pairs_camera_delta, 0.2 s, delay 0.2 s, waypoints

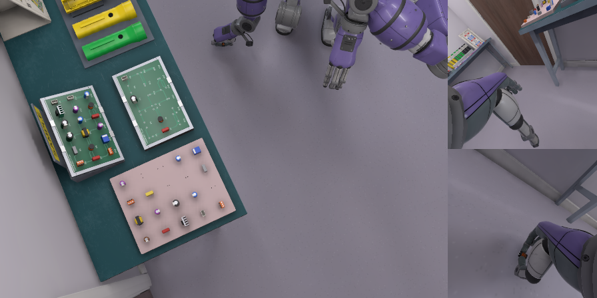R -7 -448 2172, -3 20 98, -100 2 -4, 3, tips 18 31 106, 19 55 108, 7 45 64, -10 43 57. L 296 -232 1387, -1 20 98, 22 -96 20, 96, tips 15 12 123, 21 -106 124, 4 -106 125, -13 -107 122. Base. Camera 2048, 2 -21 -98

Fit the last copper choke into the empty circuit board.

R: position x=+0 y=-2 z=-8 rotation rx=+0.1 ry=+0.0 rz=-0.6 grip=-3 thumb thumb_x=+0 thumb_y=+2 thumb_z=-1 index index_x=+1 index_y=-5 index_z=-2 middle middle_x=+0 middle_y=+0 middle_z=+0 ring ring_x=+0 ring_y=-1 ring_z=+1 | L: position x=+0 y=+0 z=+0 rotation rx=-0.1 ry=-0.2 rz=+0.1 | base forward=+0 left=+0 turn_left=+0.0
